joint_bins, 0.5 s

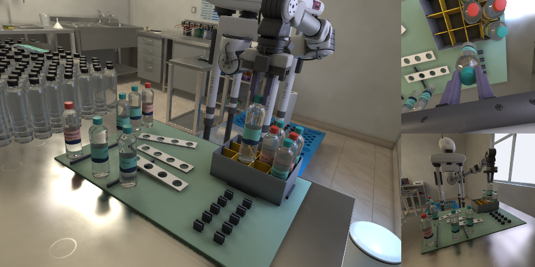R joints -86 110 76 94 -112 -102 -13, 647 288 313, 1 0 -100, -1 100 0, 25. Torso joints 616. Base. Camera 1297 517 513, -77 -47 -43, -56 82 11

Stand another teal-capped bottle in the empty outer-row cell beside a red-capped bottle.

106 122 124 138 131 127 141 0 129 128 128 128
